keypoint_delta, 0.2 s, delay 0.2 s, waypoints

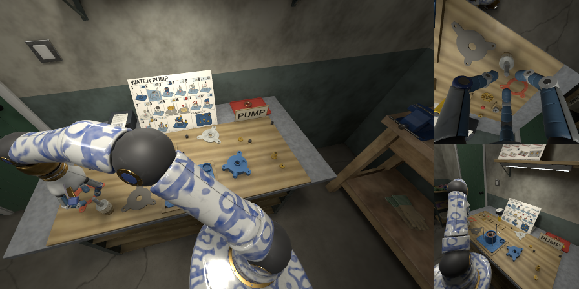R -431 547 238, -1 100 1, -97 -1 -22, 35, tips 0 -25 146, 22 13 147, -22 12 147. Base. Camera 704, 0 77 64, 100 0 0

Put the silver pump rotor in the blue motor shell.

R500506500495499500504500501t500500500i500500500m500500500 B499500500
